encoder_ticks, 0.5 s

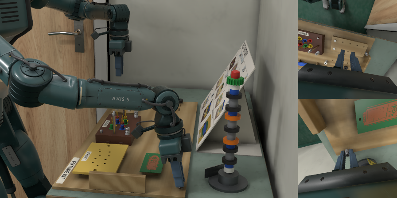R joints 57 25 -65 54 55 -70 27, 614 -238 31, 21 0 -98, 1 100 0, 14. L joints 39 68 -48 124 72 -94 48, 356 299 156, 0 0 -100, 1 100 0, 19. Torso joints 450. Base. Camera 669 -1205 557, -13 94 -31, 99 14 1
2696,2334,1314,2663,2672,1257,2355,14,2487,2818,1504,3453,2865,981,2593,19,450,0,0,2048

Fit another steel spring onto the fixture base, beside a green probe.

2705,2361,1321,2738,2671,1210,2390,8,2487,2818,1504,3454,2865,981,2593,19,450,0,0,2048
